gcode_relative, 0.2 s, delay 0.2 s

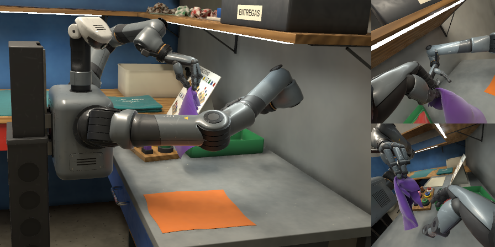R 523 -75 190, -76 11 -64, 8 99 8, 60, tips 16 8 124, 27 85 125, 6 85 125, -13 40 67. L 417 -13 290, 30 -25 -92, -81 44 -38, 0, tips 17 -36 124, 24 -50 125, 6 -46 124, -14 -43 56. Base. Camera -149 -1466 549, 34 91 -24, 94 -34 5

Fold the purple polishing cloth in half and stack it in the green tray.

T2 G91 G1 X0.0 Y0.0 Z0.0 A0.0 B0.0 C0.0 S0.6
